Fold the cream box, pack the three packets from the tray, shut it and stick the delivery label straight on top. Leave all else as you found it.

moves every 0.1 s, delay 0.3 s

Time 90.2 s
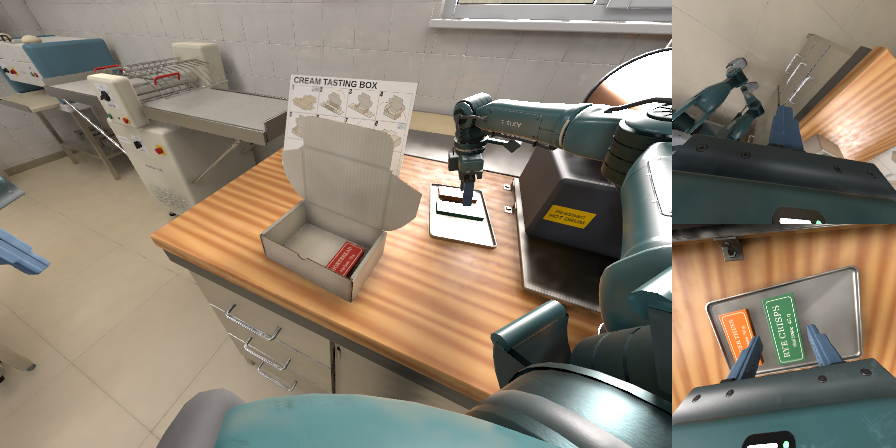C542 R589592387523597493472500404063e598526320 L402561304519598508509490599000e375516227 E475541

R500514500
R500509500
hold
hold
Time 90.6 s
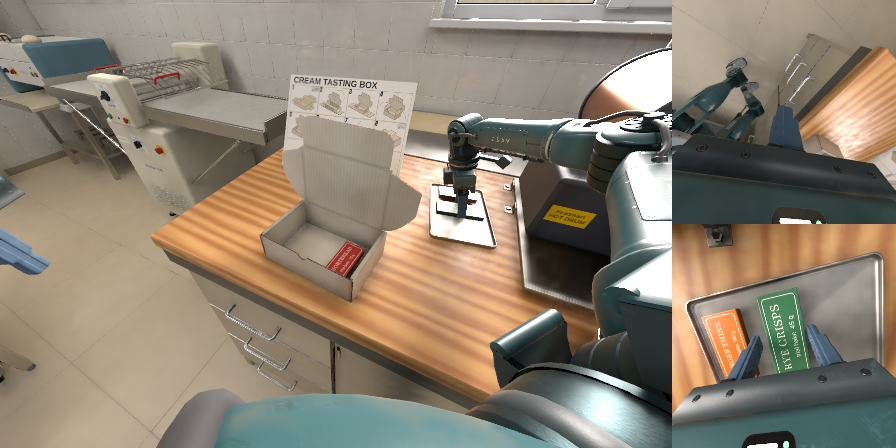C542 R589601388523597493472500404063e596530321 L402561304519598508509490599000e375516227 E475541

R500501500500499500481
hold
R501501500
hold
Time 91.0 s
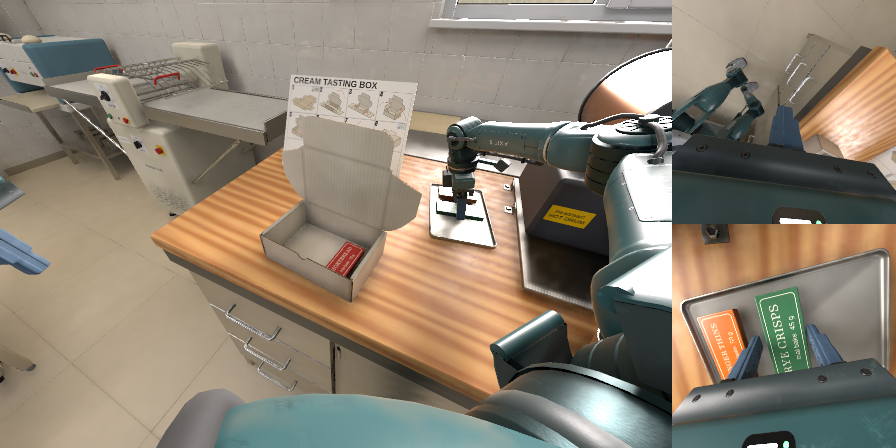C542 R589602388523597494472500404063e596531322 L402561304519598508509490599000e375516227 E475541

hold
hold
R500487499
R499472496
R493462487500499501500e513484489
